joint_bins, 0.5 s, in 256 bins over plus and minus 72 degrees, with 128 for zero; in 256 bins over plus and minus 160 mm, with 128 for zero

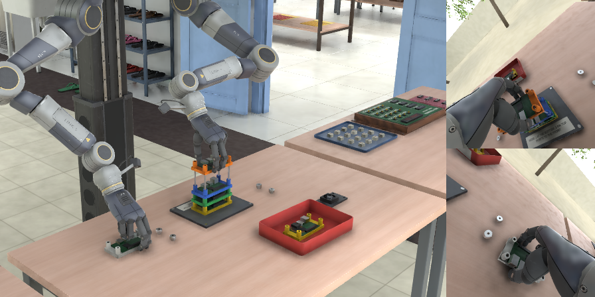R joints 79 61 -143 90 -11 -30 92, 387 -296 814, 0 0 -100, 100 0 0, 62, tips 15 8 124, 24 86 125, 6 85 125, -10 40 66, -21 39 60. L joints 16 51 -106 101 12 -88 96, 387 -18 948, 0 1 -100, -100 -1 0, 50, tips 15 -13 124, 24 -78 126, 6 -78 125, -10 -43 56, -22 -41 51. Torso joints 733. Base. Camera 1613 -1261 1686, -64 68 -37, 72 69 1

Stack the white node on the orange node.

128 128 128 128 128 128 128 167 128 128 128 127 128 128 128 129 128 128 128 128 128 128 128 128 124 120 117 122 139 133 94 128 128 128 128 128 128 128 128 128 128 128 128 128 128 128 128 128 128 128
